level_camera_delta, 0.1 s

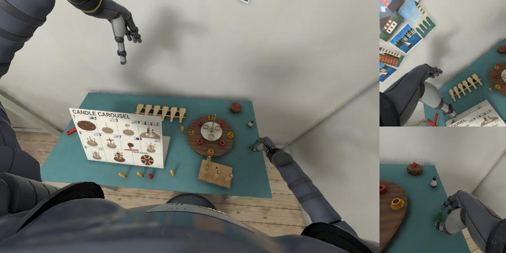R 355 711 319, -33 91 26, 63 0 78, 20, tips 15 22 124, 15 71 125, 6 44 74, -10 40 66, -21 39 59. L -180 239 429, 0 100 0, -15 0 -99, 96, tips 15 12 123, 21 -106 124, 4 -106 125, -13 -107 122, -28 -104 102. Base. Camera 753, 0 85 53, 100 0 0

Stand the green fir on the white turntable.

R498504501500500500499t500500500i499500500m500500500r500500500l500500500 L500500500
